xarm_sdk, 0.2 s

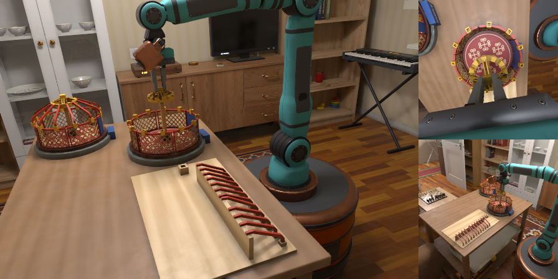R 478 -343 229, 0 0 -100, -76 65 0, 18. Base. Camera 1317 313 489, -80 -45 -40, -47 88 -6
arm.set_servo_cartesian([478.4, -342.7, 229.1, 180.0, 0.4, -130.4])
arm.set_gripper_position(139)
base.move(0.0, 0.0, 0.0)

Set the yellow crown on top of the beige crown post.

arm.set_servo_cartesian([480.1, -342.3, 223.8, 179.8, -0.2, -130.4])
arm.set_gripper_position(3)
base.move(0.1, -0.1, 0.0)
